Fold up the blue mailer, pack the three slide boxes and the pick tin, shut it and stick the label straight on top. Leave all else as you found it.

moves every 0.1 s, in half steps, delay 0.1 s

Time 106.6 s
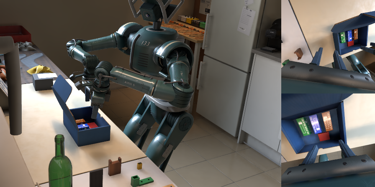C522 R451678642500600499454500589069e422631710 L463661573482595526502474597036e547624550

R445444586505558466500 L460490491515538520500
R441452584505572458500 L460490491515536520500
R434456574505572456500 L462490493515536520500
R426460556505572456500 L464490493517536520500
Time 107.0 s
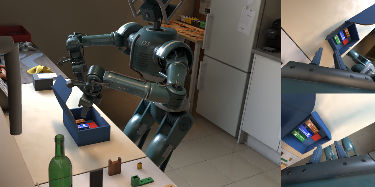C522 R439665660523597497494505600037e420627732 L455659571478588543532465588036e541627551

R417464537507572456500 L466492495517536520500
R412468513507574456500 L468496499515536520500
R412474491505574458500 L468500503515536520500
R415480475505572460500 L470502505517536520500
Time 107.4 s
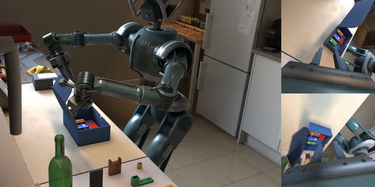C522 R421658665548585480546494589036e421627745 L448657571480579558559462571036e532629553

R419486462505572458500 L474504507515536518500
R425492452505572458500 L480508511512530516500
R434500450505568462500 L486512514508522512500
R464518449501542478500 L490516516506516510500
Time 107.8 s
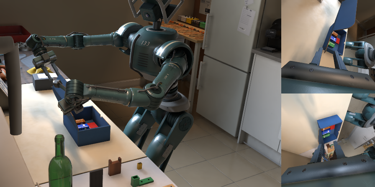C522 R404655657556570455579471554036e421628740 L442658572486569571578464551036e521631558

R495532452500516492500 L492514516506514508500e486504508
R507528470 L496510510
hold
R500502500 L500500502
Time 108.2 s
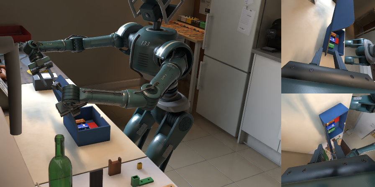C522 R402659650555566448583465543036e421631735 L441661575489566574583466543036e518632559

hold
hold
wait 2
R510514486502500500490 L494514512502500498490
R517528473502500498478 L491528524502500498478
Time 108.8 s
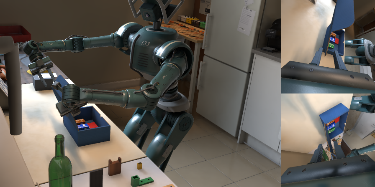C522 R402660650554566448583466544036e421631735 L441661575489567574583466544036e518633559

R521532471 L491532528
R517524481500500498485 L495522522500500498484
R512510492502504500500 L498512516498496498500
R506502498504510502500 L502502508496490498500
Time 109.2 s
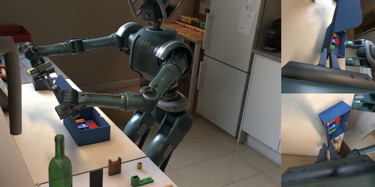C522 R406665645555566449583464543005e421634732 L440666580490566574583464543006e517636561

R508498502508526506500 L508496504492474496500
R512496504514542508500 L512494506486458492500
R518492505520556509500 L514492512482444491500
R520492503522564511497 L514492516480436491497e577478472
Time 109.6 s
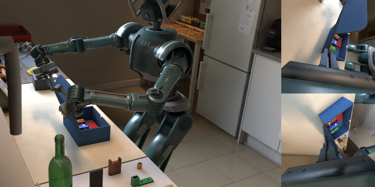C522 R408665645543571444590465525006e422633740 L441666582480571567572465560006e526637557

R524492499522568513500 L513492520478432489500
R524492495524570513505 L511492522478430487500
R520492493522568511505e492456490 L507494520478432489505
R514494492514544506500 L502496514488458492500
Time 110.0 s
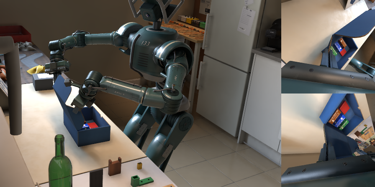C522 R412664645508583445593474475007e422626749 L444664586459583539532473591002e539632552

hold
L498500502500498498500
hold
hold
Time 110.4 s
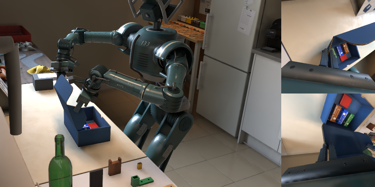C522 R414663644496586449587478456005e421622747 L444664587456586525514478597005e539630552

R510498494512532506500 L498498512490468494500
R518496487522564511500e488506430 L499496524480436489500e450506512
R522494487524570513500e489520410 L499494530476430489500e425528524
R514496492514544510500 L497496524484452492500e435524524
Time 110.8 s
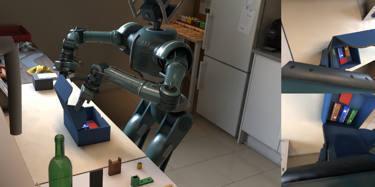C522 R416663643483589459576486437005e420622740 L444664589456589509491486599005e535630553

L496496514e466510513
hold
hold
hold
